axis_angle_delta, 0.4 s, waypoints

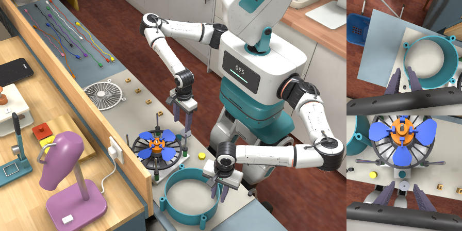R 348 -102 102, 1 0 -100, 5 -100 0, 65. L 466 279 119, 0 0 -100, 47 -88 0, 26. Base. Camera 1010 739 1272, -41 -56 -72, -81 58 1

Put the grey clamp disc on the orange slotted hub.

right position: -2.8 -0.6 -4.7; rotation: 0.11 0.20 -0.97 2.1
left position: 0.0 0.0 0.0; gripper: 2.6
base: 0.0 0.0 0.0
